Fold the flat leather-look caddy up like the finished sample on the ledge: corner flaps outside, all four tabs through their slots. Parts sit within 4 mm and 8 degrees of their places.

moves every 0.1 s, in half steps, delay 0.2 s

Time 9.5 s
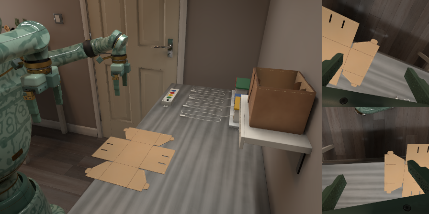C526 R414583404499600500513500599110e393535336 L455600492499600500513500599110e410562546

hold
B501502499
B504508496
R499500502 L499500502 B508517492
B512525488
B515532484
B518538481
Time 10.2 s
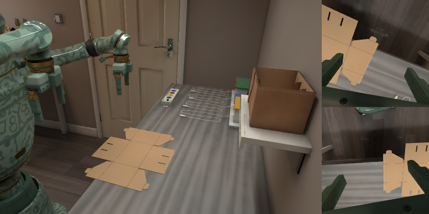C526 R417583408499600500515500599110e394535340 L460599495499600500515500599110e416562550

R500498500 B521543479
B523546478
L502500501 B523547477
B523547477
B523546477
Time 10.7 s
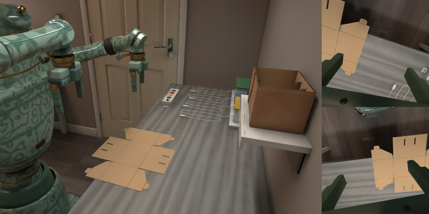C526 R428583420499600500521500598110e399535352 L476600504499600500521500598110e434562560

B521543479
B519539481
B516534484
B512526487
B508518491
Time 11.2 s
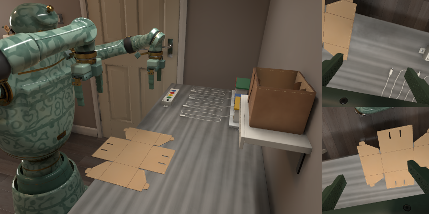C526 R441583432499600500529500596110e407535367 L495600512499600500529500596110e458562571

B505509495
hold
hold
hold
hold
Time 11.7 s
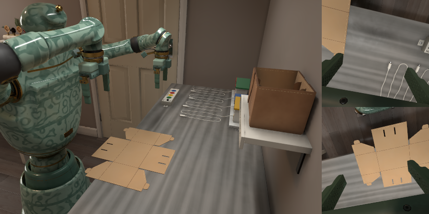C526 R444583435499600500531500595110e410535372 L501600514499600500531500595110e467562575

hold
hold
hold
R502512489500520500460 L494508494500500500460
R504526479500542500460 L490518489500502500460
R507536471500554500460 L489526483500502500460
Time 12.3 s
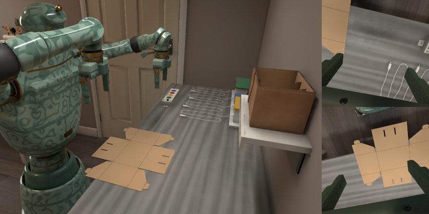C526 R444583435499600500533500595110e410535371 L501600514499600500531500595110e467562575

R508538469500558500460 L489528483500502500460
R507542467500564500460 L488530482500502500460
R509546465498570499464 L486532481500502500470
R511550462498578499500 L485536479
R510556459500584500500 L486540477498504499500
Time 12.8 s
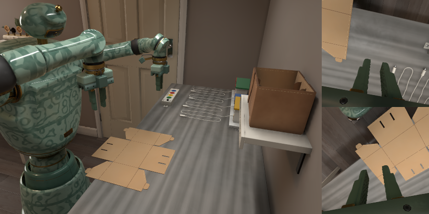C526 R446593427499600501576501565011e408543365 L498607509499600501533500594005e468566573

R511562454500592500500 L485544476
R512564453498596499500 L485546476500504500500
R512566453498600499500 L484548477
R512570453499602497500 L484550477500504500500
R512570453499600497500 L484550477
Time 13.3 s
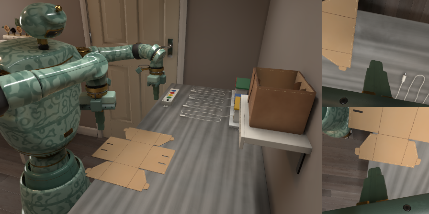C526 R450609416499600500599501490000e405555358 L494619503499600500536500593000e470573571

R512568456498598499500 L485550479499502497500
R511564462498594499500 L487548480499504497500
R509562465499588497500 L489546483
R506558468499582497500 L490542486500502500500e500534493
R507554471501576498500 L490540489500502500500
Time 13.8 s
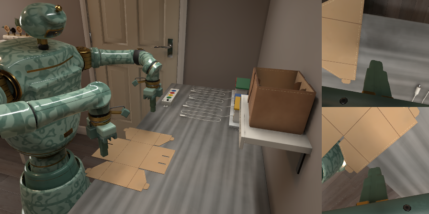C526 R453627405499600500555500416000e402569354 L490632498500600500538500592000e471580567

R505550477500566500500 L494536491
R505546482498560499500 L494534494500502500500
R502544487498556499500 L496530495
R501538491501550498500 L497526498498502499500
R501524496501530498500 L498516499
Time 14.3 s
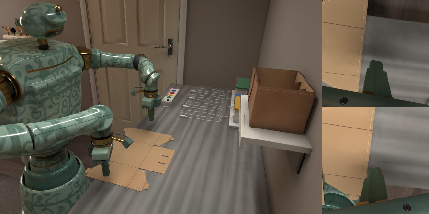C526 R455640399499600500499500400000e400577352 L489641495500600501540500592000e471586565

hold
R499498502
hold
hold
hold
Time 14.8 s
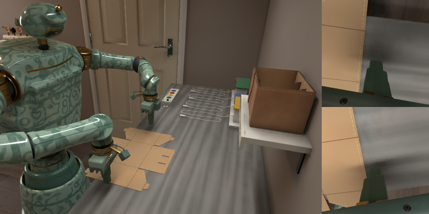C526 R455645397500600500476500403000e399581352 L488645495500600500541500591000e471589565

R499498502
L499496502
R499498502
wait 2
L497502493
R500500500 L495508490
R499516502 L497524491
R499532504 L499536494
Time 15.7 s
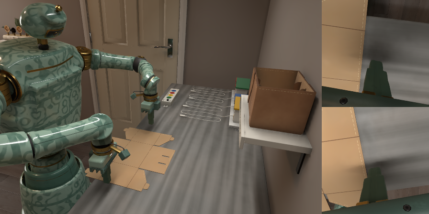C526 R455645398500600500476500403000e399581352 L488645494500600500541500591000e471588565

R501534506 L496534495
R503524507 L495522492
R502512508 L495512490
R504504512 L495504490
R504500512 L494502487
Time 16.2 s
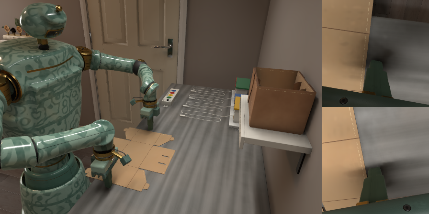C526 R455651399500600500476500403000e400584353 L487652492500600500540500591000e471593563

R503498509 L494502487
R501492506500500500500 L497496491
R501486506 L495490492
R500480507498498489500 L495480492494500491500
R501474510495498478500 L494474491489500481500
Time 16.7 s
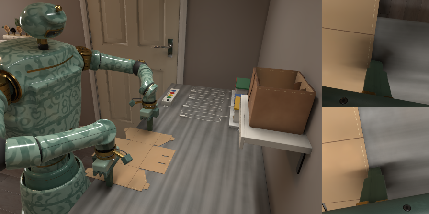C526 R456651400500600499475499403000e402584354 L487652491501600501540499592000e472592561

R502470511495500468500 L493470488484500473500
R505468515499502461500 L493468486476498470500
R506468520516508453500 L489466481460492474500
R505470518529514452500 L492468483449486479500
R501478510521510468500 L495478490463490488500
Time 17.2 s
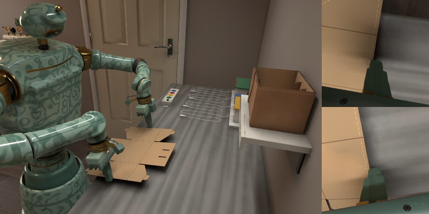C526 R457644402524597496474503403000e393584350 L486645488521597488539503592000e468592569

R499490504508504488500
L503500499497500498500
hold
hold
R498500499 L497498501
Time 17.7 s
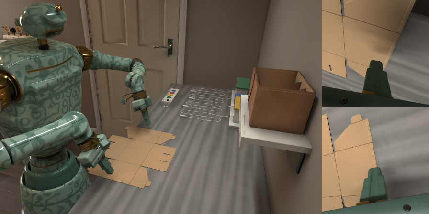C526 R457641404541591506470520407000e386586348 L486642487529591470534520592000e464594576

hold
R498502496498498506500 L502502508506502506500
R495504490495496518500 L506504520517504514500
R495510485493494533500 L513508532526506522500
R500516486492490545500 L518512538534510529500
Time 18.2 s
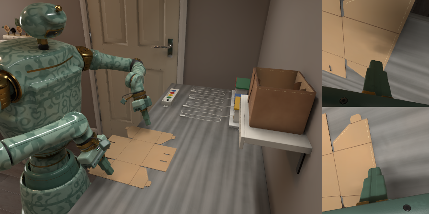C526 R457641403538592506470518406000e387585348 L486642488527592472534518592000e465593575

R501518491492490545500 L515518536535512530500
R498518496493490541500 L510520528530510527500
R496520499494494527500 L503524517521506519500
R498526503497498512500 L501528506
R499528504 L498530496503502502500
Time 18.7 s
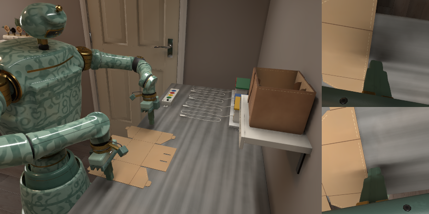C526 R457646401503600501475501403000e401582354 L490647496502600497540501592000e470589567

R501524506500500500500 L497526493500500500500
R500518507 L496518495
hold
hold
R502504508 L495506492
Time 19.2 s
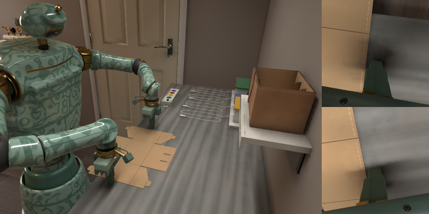C526 R457652402500600500475500403000e403585355 L489652496500600500541500591000e470592565

R506502513 L493506486
R506502516 L492506483
R505502510 L494506484
R501498506 L494502487
R501496506 L494498487
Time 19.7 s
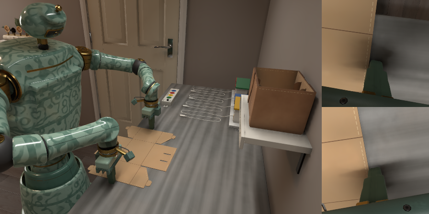C526 R457652404500600500476499403000e405585356 L489652495500600501541499591000e470592564

R502490504 L493492488496500499500
R503482507500498493500 L495486490495500497500
R502476508498498484500 L494478491492500487500
R502476511495498478500 L495476490488502478500
R504474512495500471500 L493472488483500475500
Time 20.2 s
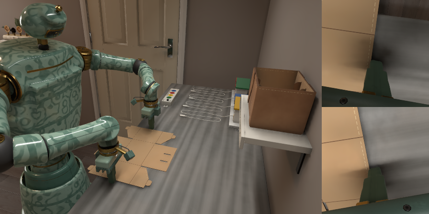C526 R457650404502600498475498403000e404584356 L489651494503600501540498591000e471591564

R505470515501502462500e469494482 L491470485476498475500
R506468520518508454500 L489470481459492475500
R505470522529512452500 L488470478447488479500
R502482518524508468500 L490480482462492489500
L495492490483498496500
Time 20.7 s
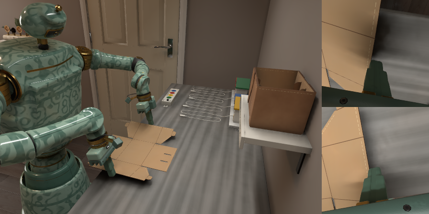C526 R458642406532595500470510405000e392585350 L488644492526595480536510593000e464592577

hold
hold
R506486516522500493500 L492486483478498507500
R510470528536502488500 L488470471462496514500
R513460539530500491500 L483462460471498512500
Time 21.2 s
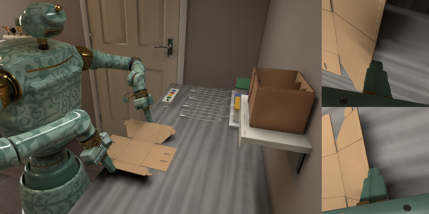C526 R458641407541591505469519407000e389586349 L488642491530591470534519592000e462593579

R516460544 L485460457
R518460553 L482460447
R519468558502498501500 L479466441499502502500
R522484565507492519500 L476484434505508518500
R523502567512486536500 L474502433512516536500
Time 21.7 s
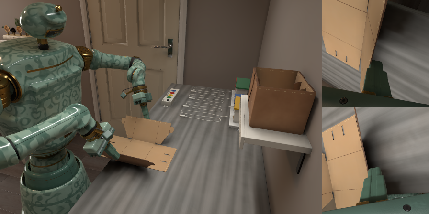C526 R462632417546586521470537412000e391586349 L484633481524586456530537588000e464592577

R520516561515482543500 L480518439515520546500
R515522550516482541500 L482524450514518545500
R506522530511488527500 L487520472509510527500
R501516510 L494514494
R492506483 L504506519
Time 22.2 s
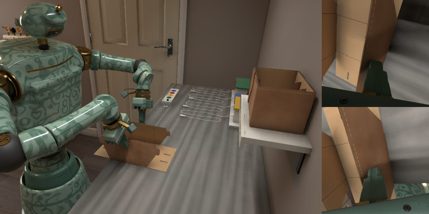C526 R467633432517593533470537412000e410587361 L479634465492593464530537588000e473591557

R485498461 L511498538498500499500
R482502447 L517502551
R479510441 L519510558
R477522437 L521522564
R475528436 L521526566
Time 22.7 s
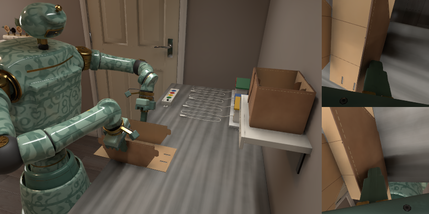C526 R465635425512593536470538412000e403587356 L481636472488593464530537588000e471591564

R477510440 L521510564
R481482445 L519482555
R489456466503500499500e473470482 L510456533497500501500
R500446486510500499530 L503444509494504501500
R533462493522496503500 L506450480497518493500
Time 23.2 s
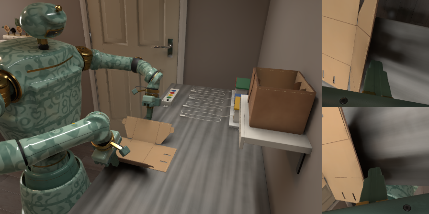C526 R460637411513593536470538412000e393587351 L486638487488593464530538588000e466591574

R560488492533492505500 L511466462501528484500
R549502494524494504500 L507484467503522485500
R520500499509498501500 L502494487
L497496501
hold
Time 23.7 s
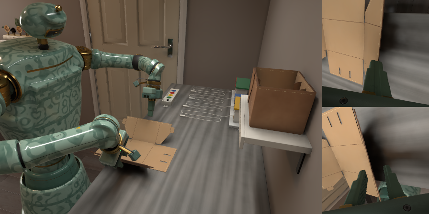C526 R468630408509585552472553420030e396586352 L488628483489593464545536582000e469587570

hold
hold
R498500499 L497500501
hold
R499502497
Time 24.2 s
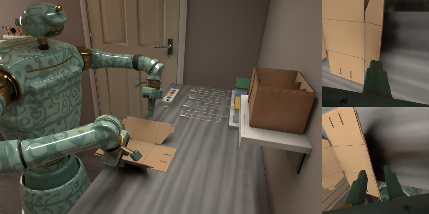C526 R468630408509585552472553420030e397586352 L488628483490593465546536581000e469587570

L500500500
hold
hold
R501492506 L519500486503516492500
R502488511 L539500470505532484500
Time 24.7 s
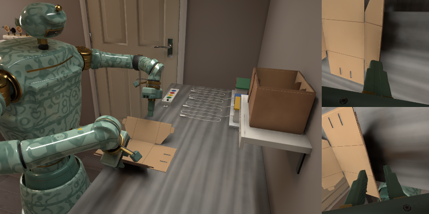C526 R468630408509585552472553420030e397586352 L488628482490593464546536581000e469587570

R505502515 L548502452507542478500
R506520520 L548504441508548474500e526512417
R503528521 L550508427510556471500
R501526520 L550510416512562470500
R500520514 L551512404515570469500
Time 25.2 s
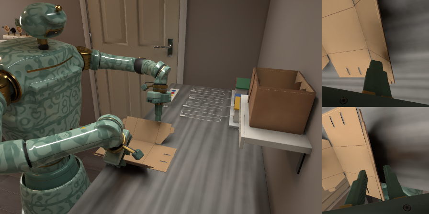C526 R470633412509585552472553420030e399588353 L500629470496596473579520558000e475589551

R501512510 L548518400518572469500
R503496514 L545524403517570470500
R506486520500500500470 L540528406518568473500
R503486517 L532534418519564479500
R501494506 L525538435518556480500
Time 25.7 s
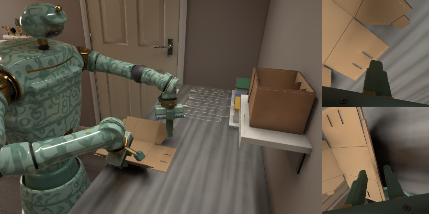C526 R470635415509585553472553420027e400589355 L511634447506599485600495506000e476588523

L518544454515548484500
L514544471513538487500
L509530487508522491500
hold
L503500499499502497500
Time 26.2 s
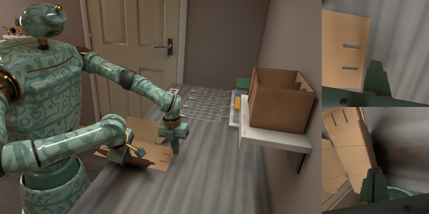C526 R471634417509584553472553420001e401589355 L516645434513599495591486461000e465587495

hold
hold
L499516502
L501534503500498500500
L498536503
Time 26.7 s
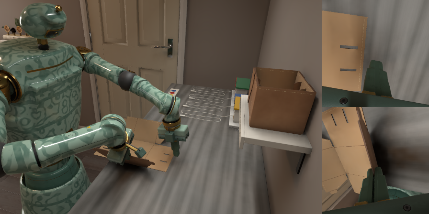C526 R471634417509584553472553420001e401589355 L517646433515599495590484460000e464587493

L492526502
L488514504
L485506505
L484506506
L484506506
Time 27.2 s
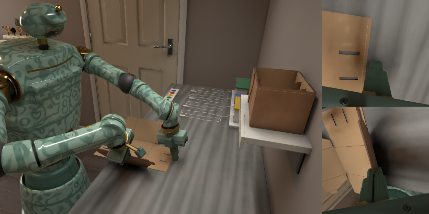C526 R471634417509584553472553420001e401589355 L516652434516599495590483461000e464591494

L487502506
L491500503
L492494502499502504500
L493486500495502504500
L494480498487502506500
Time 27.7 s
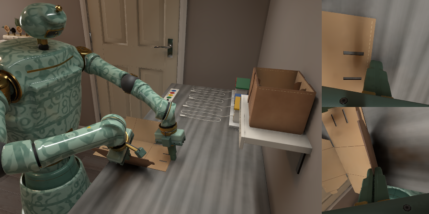C526 R470634417508584553473553420001e401589355 L514652435515599495590484460000e466593499

L494478498480504509500
L490474501472504513500
L487468501466502519500
L481462504466496526500
L475458505471490529500e514502548
